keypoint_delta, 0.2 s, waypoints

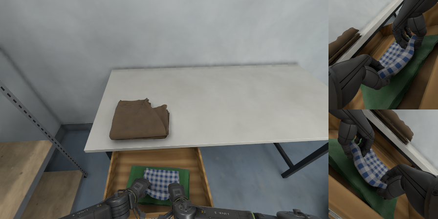R 32 738 188, -7 99 7, -11 -8 99, 12, tips 13 27 105, 18 52 105, 3 52 106, -11 52 102, -24 52 92. L -81 737 203, 11 99 6, -40 10 -91, 9, tips 13 -30 104, 18 -51 105, 3 -51 105, -11 -51 102, -23 -50 92. Base. Head 0 46. Camera 1454, 0 72 70, 100 0 0

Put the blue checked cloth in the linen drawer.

R500498504500500486499502495t500498500i500501500m500501500r500502500l500503500 L502498500491501485499501501t499505500i500498500m500498500r500498500l500495500 B500500500
